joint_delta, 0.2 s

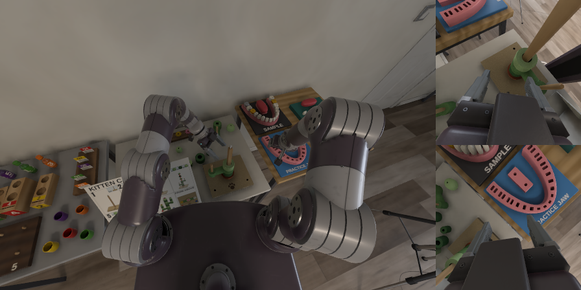R joints 22 -8 64 98 -27 0 26, 409 -327 239, 40 -16 -90, -35 -94 1, 78. L joints -12 64 1 85 -130 -58 34, 445 -46 178, -33 -60 -73, -87 49 0, 78. Torso joints 750. Base. Head -4 57. Camera 13 -6 893, 55 -4 -84, -7 -100 0

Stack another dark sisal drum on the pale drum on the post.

R500499501499500501500500 L523505510502559541509500 B500500500
